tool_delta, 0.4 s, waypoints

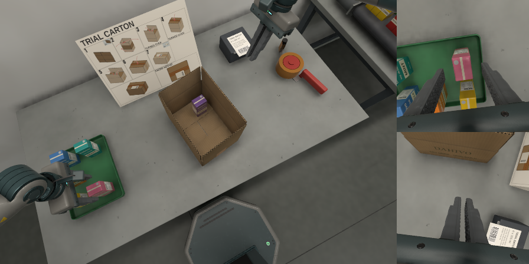R 159 559 445, -22 96 -15, -56 0 83, 8. L -391 674 14, 0 100 0, 44 0 -90, 70. Base. Camera 807, -4 95 30, 100 4 0

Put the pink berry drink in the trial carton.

R500501500500500500501 L499499534501500500500 B500500500
